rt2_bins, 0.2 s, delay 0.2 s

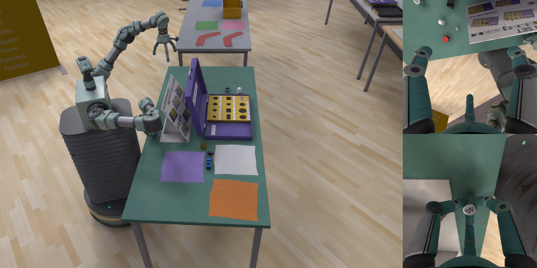R 338 -159 37, 5 0 -100, -65 76 -3, 21, tips 0 -19 146, 17 10 147, -16 9 147. L 526 178 411, 0 0 -100, 0 -100 0, 142, tips 0 82 147, 71 -41 147, -71 -41 147. Base. Camera 280 -1727 1354, 18 73 -66, 96 -27 -4

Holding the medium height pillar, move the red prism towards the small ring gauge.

0 129 128 135 128 128 128 244 128 128 128 128 128 128 128 128 128 128 128 128 128 128 128 0 128 128 128 128 128 128 128 128 128 128 128 128
